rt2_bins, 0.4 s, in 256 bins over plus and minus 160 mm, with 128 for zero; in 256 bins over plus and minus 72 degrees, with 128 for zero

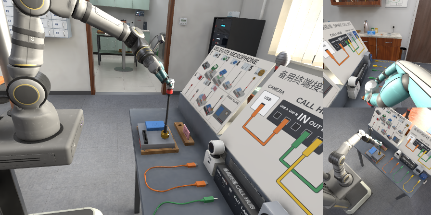R 504 -28 1065, 67 -13 -73, -19 -98 0, 11, tips 14 22 104, 13 53 105, 6 38 53. Base. Camera 331 -648 1266, 22 88 -42, 98 -20 8

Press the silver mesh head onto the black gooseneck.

0 128 128 120 128 128 128 255 128 128 128 128 128 128 128 128 128 128 128 128
